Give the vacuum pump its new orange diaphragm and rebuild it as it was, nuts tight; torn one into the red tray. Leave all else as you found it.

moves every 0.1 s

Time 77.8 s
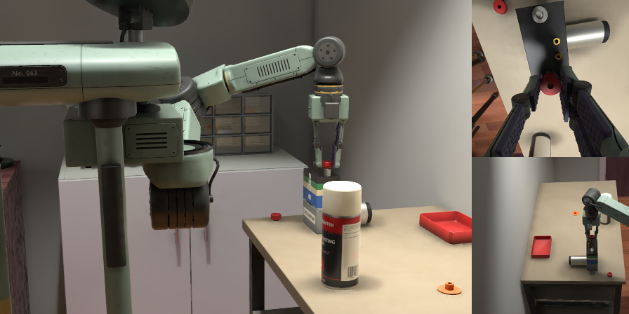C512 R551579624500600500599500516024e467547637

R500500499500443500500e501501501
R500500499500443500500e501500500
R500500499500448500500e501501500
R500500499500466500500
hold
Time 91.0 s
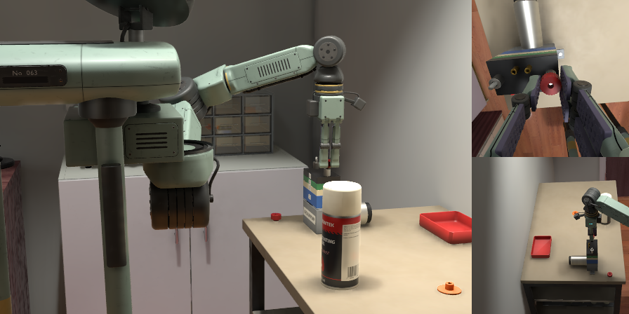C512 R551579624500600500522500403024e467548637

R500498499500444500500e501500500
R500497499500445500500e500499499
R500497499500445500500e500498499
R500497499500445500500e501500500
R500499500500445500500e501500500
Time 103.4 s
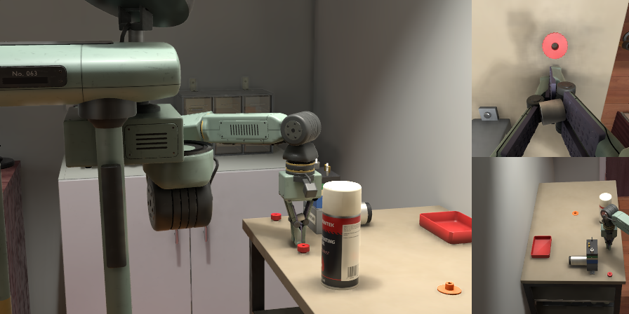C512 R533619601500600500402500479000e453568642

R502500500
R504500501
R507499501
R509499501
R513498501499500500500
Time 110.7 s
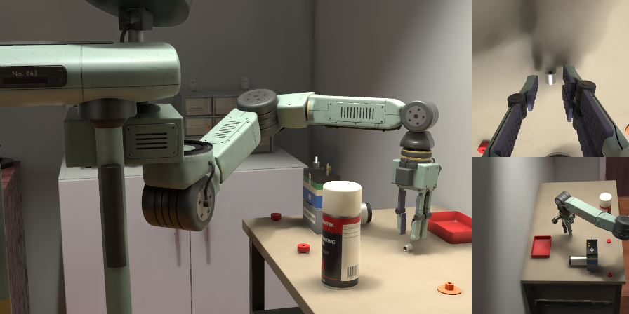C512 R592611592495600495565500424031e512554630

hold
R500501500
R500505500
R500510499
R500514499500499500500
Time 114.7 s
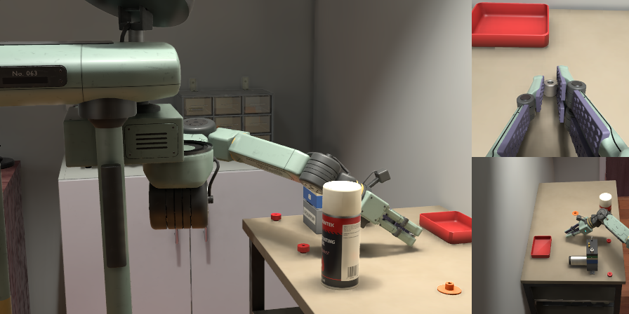C512 R592614594582555514519498402015e474571644

R500503500504504492500
R499506501502502495500
R499507501e497506500
R499507500
hold
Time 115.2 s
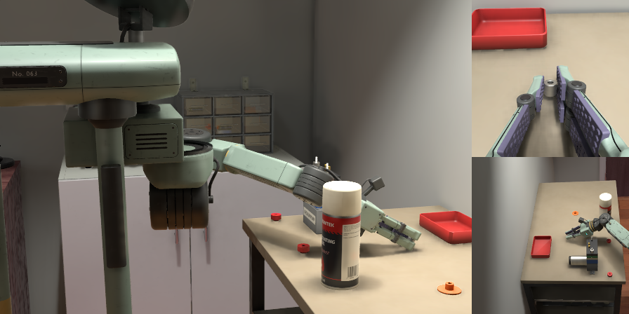C512 R592617594586550513516500401015e471578645

R500502500
hold
hold
R500501500500500500513
hold
hold
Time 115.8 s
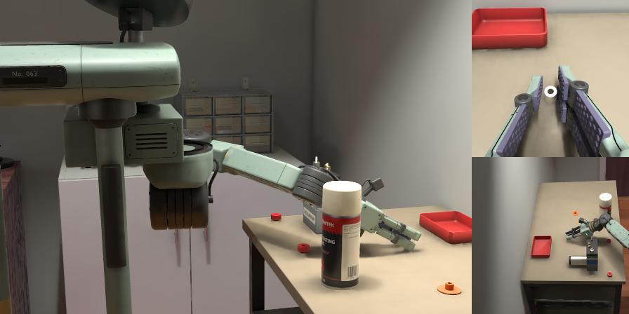C512 R591617595586549513516500401023e471578645

hold
hold
hold
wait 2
R501496500
R501489500500500501500
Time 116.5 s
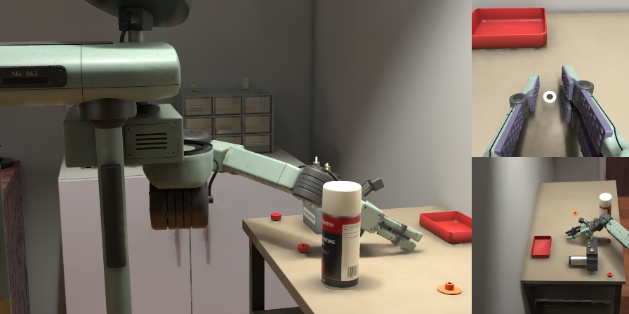C512 R592617594586550513516499401028e471578645

R500481501501501503500
R499478501501502505500
R499480502500505510500e495454491
R499485502500507514500e496449488
R498486501500508516500e499460489
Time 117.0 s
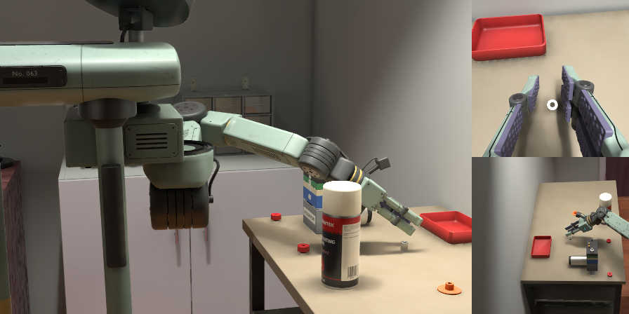C512 R591607595579561509509502400028e469559642

R498487501500509516500e505481493
R498487501500509517500e510495498
R498488501500509517500e515503501
R497488501500509517500e519500499
R497488501500509517500
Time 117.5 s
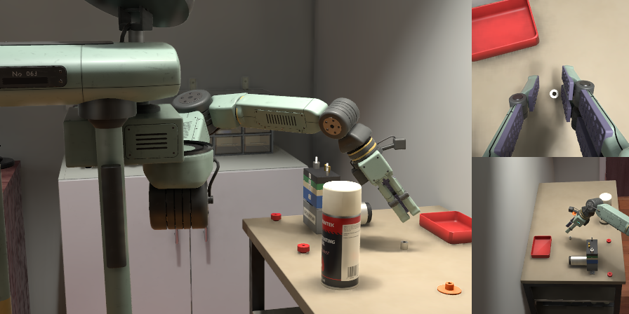C512 R590600596558582498492502400028e475555640

R497486502501509516500
R495481503502511514500e521499497
R492475507503513511500e517506500
R489471511504515508500e510501499
R487468513505516507500e505494497
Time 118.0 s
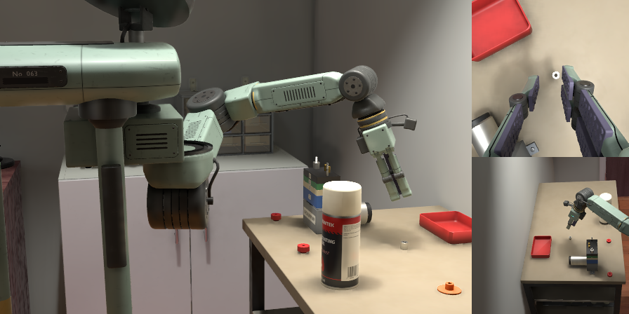C512 R587589599536593491470502404028e484554639

R486468514505517507500
R486472516505517507500
R484477518505517507500
R482482520506517506500
R480486522506516506500
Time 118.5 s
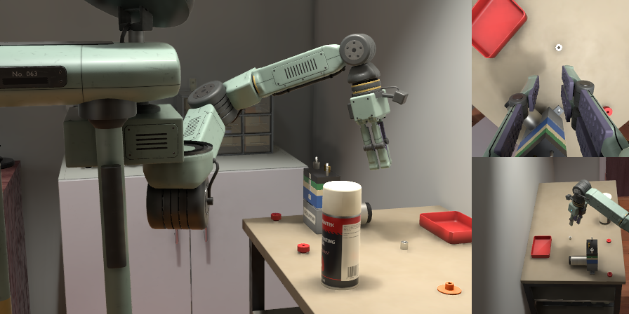C512 R578575607522597490442505419028e484550637

R478491525506516507500e492493498
R477495527505516507500e490493499
R476498529505516507500e489497500
R475500530505517507500
R475501530505517507500
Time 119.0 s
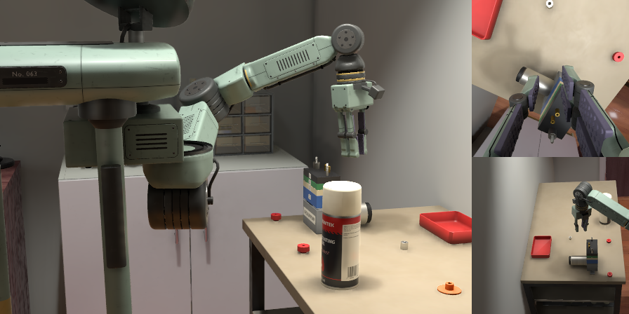C512 R566572621508600495420503440028e479548637

R475500530505517506500
R474500531504517505500e480494499
R474500532503518503500e476493498
R475500531502517501500e478501501
R478503528501516501500e479503501
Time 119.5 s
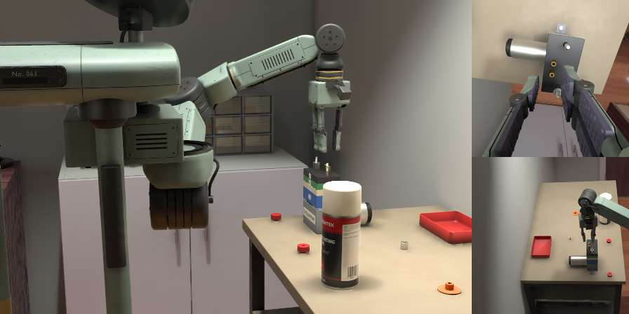C512 R552572637501600500405500468028e469548638

R485511520500511501500e481499499
R491519512500506500500e484502500
R496523505
R499521501
R500515500
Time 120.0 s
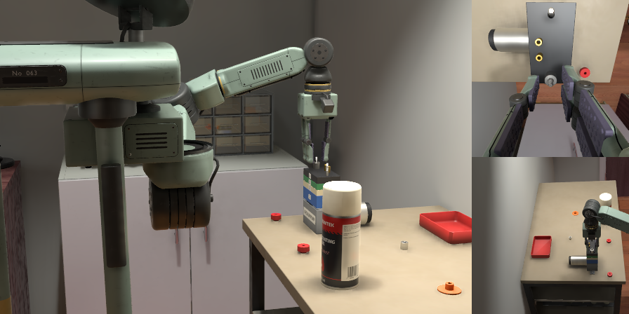C512 R547581643500600500402500479028e462551638

R500509500
R500505500
hold
hold
hold
R500500500500500500472
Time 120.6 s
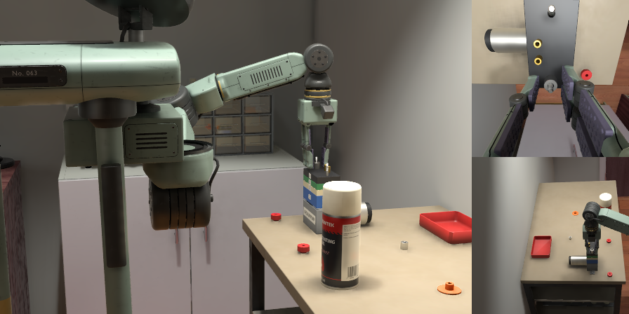C512 R547584643500600500402500478028e462552639

hold
hold
hold
hold
hold
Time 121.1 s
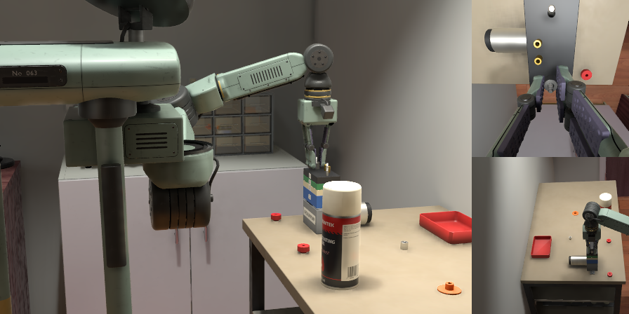C512 R547584643500600500402500478014e462552639

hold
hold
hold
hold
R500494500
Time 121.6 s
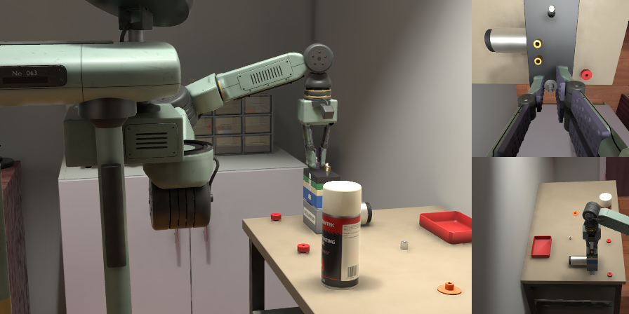C512 R547584643500600500402500478014e462552639

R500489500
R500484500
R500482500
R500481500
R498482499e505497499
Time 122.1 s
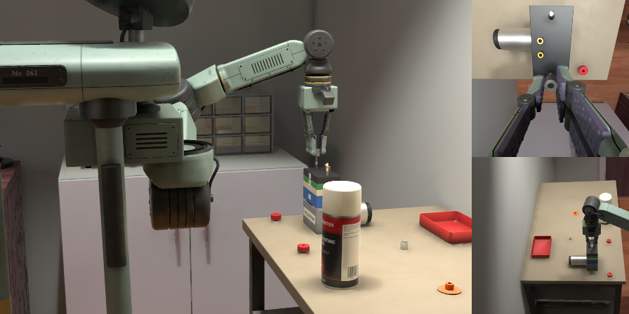C512 R547575643500600500402500478015e463548637

R486487496
R473493492
R460500489e460498493
R455508487e453500490
R463524489e454501488
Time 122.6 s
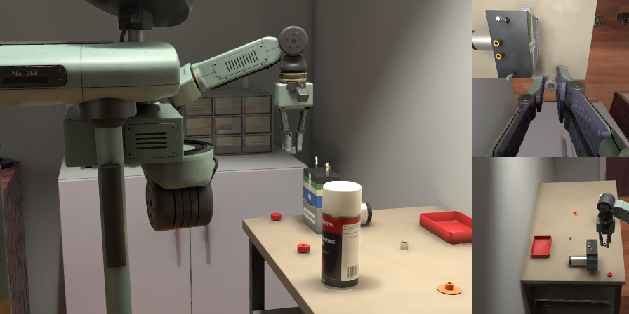C512 R530575638501600501402501478014e449549635

R475541492e464509492
R488551496e478518499
R496554499e488525505
R500551500e493524506
R500548500
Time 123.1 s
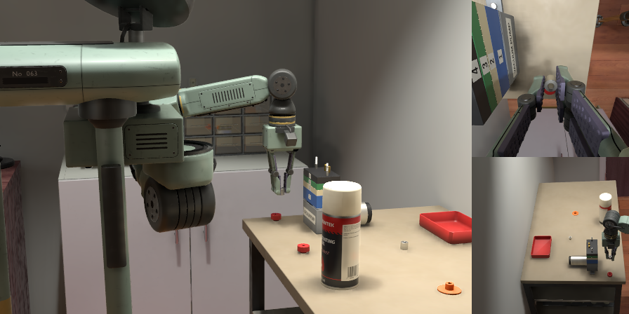C512 R526601637500600500402500478014e438558634

R500543500
R500536500
R500529500
R500522500
R500515500
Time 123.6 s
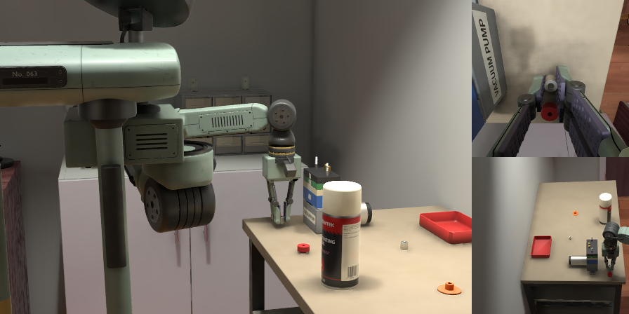C512 R526617637500600500402500478014e436567636

R500510500
hold
hold
R500503500500500500515
hold
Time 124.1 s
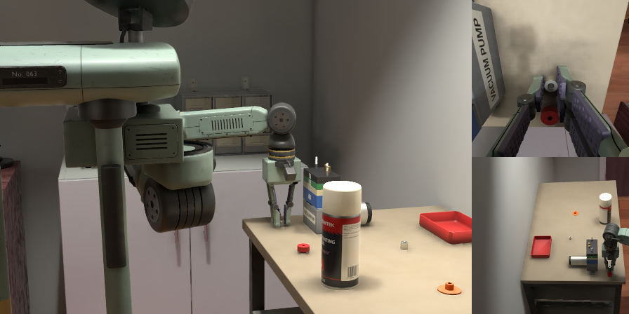C512 R526619637501600500402501478017e436568636

hold
hold
hold
R500499500
hold
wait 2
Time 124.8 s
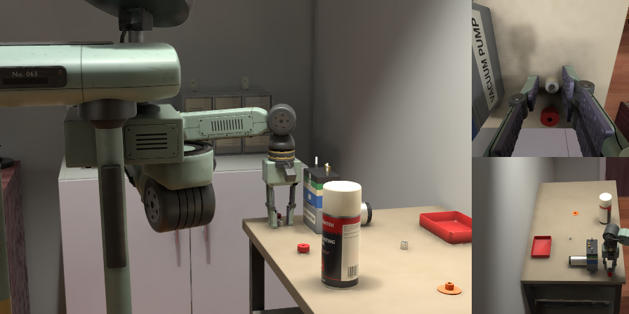C512 R526619637500600500402500478029e436568636

R500494500
R500486500
R500474500
R500464500500500500540
R500454500500500500540
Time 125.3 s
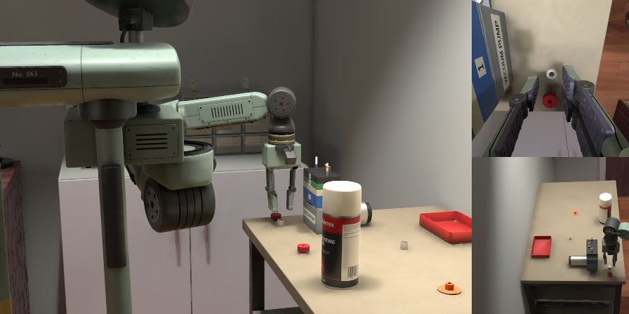C512 R526607637501600500402501478030e436563635

R500448500500501501540
R500446500500501501540
R502445500500500500500
R507448499
R516452498e528484503
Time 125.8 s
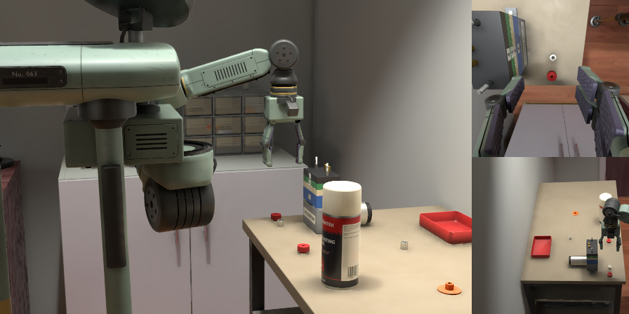C512 R527578636501600500402501479070e441550633

R532468496e542493510
R545487495e549497511
R549504494e548499509
R542518494
R525532497
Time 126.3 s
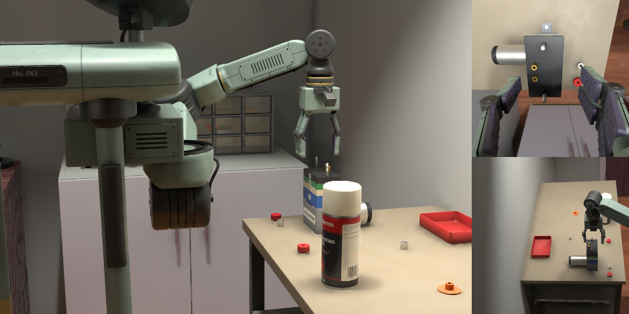C512 R548577634500600500402500479073e463548637

R509542500
R501544500
R500538500
R500529500
R500523500
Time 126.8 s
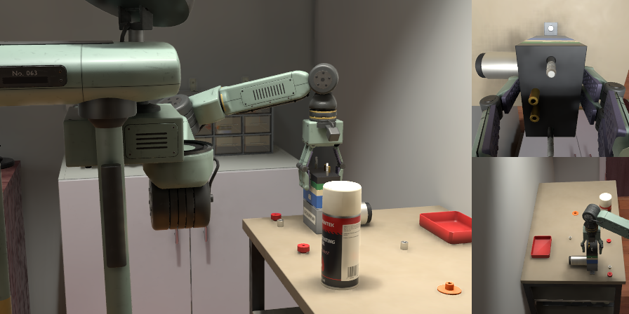C512 R549596634500600500402500479073e462558641

R500516500
R500510500
hold
hold
R500500500500500500460
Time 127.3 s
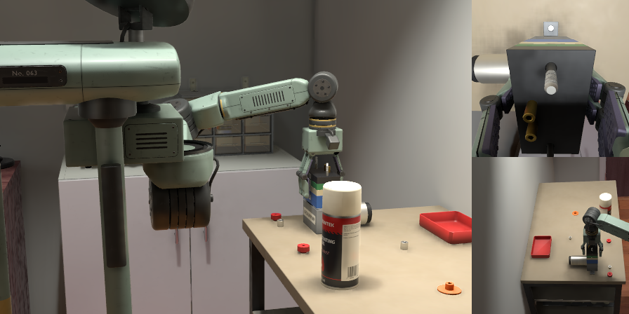C512 R549600634500600500402500479073e462560641

R500500500500500500460
R500500500500500500460
R500500500500500500460
R500500500500500500460
R500500500500500500490
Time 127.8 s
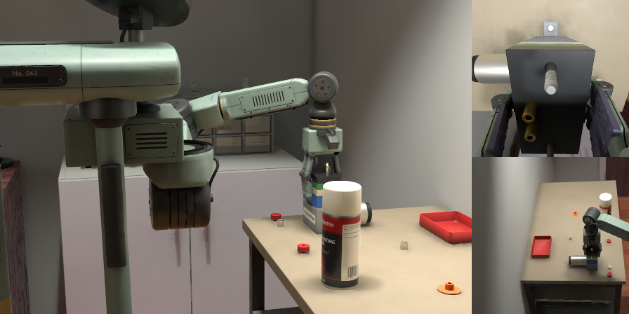C512 R549600634500600500402500479057e462560641

R500500500500500500490
R500500500500500500490
hold
hold
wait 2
R500494500
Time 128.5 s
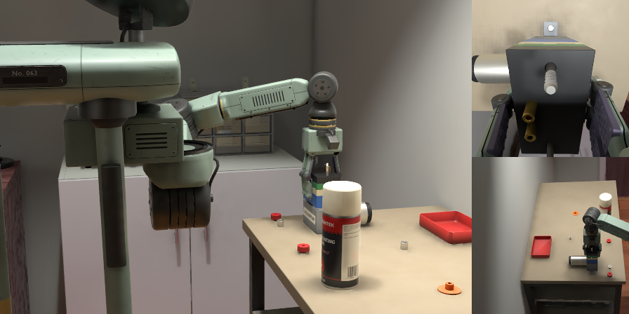C512 R549600634500600500402500479056e462560641

R500487500
R500475500
R500465500
R500461500
R500460500
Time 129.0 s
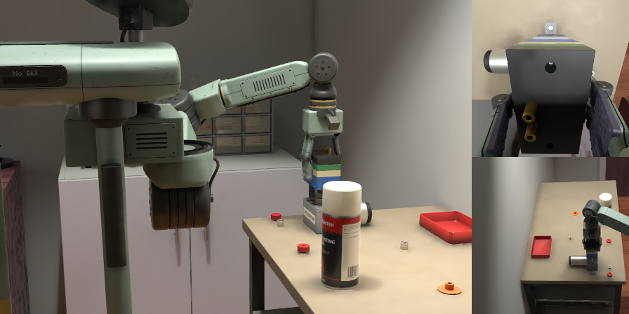C512 R549587634500600500402500479056e463554640

R500462500
R500466500
R500469500e508488495
R500474498e509493497
R502483490e511499500
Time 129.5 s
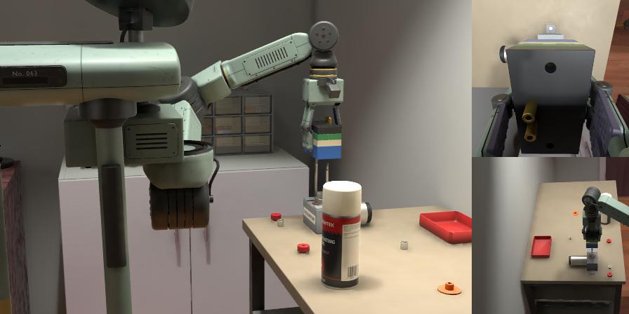C512 R549570634500600500402500479056e467547637

R504490481e510499500
R505496475
R506497472
R507499468
R507500464e514499499
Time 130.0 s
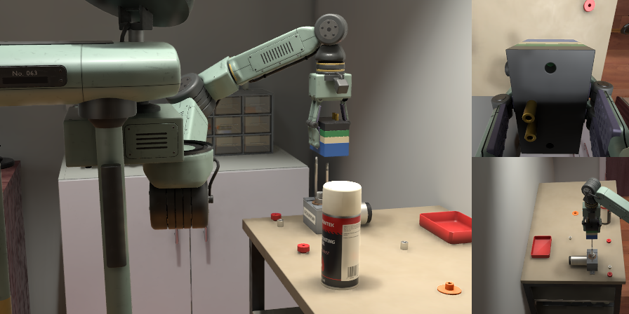C512 R552567621500600500402500479056e472545636

R507500463e516500499
R507499465e515496497
R508500463e515492495
R508502463e514492494
R507510467e513496496
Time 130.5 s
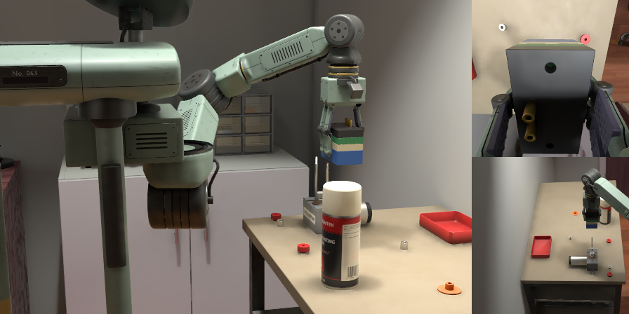C512 R556568601500600501402500479056e480543634

R506518472e510501499
R504527481e506507503
R502533490e502512506
R501536496e499515508
R500536499
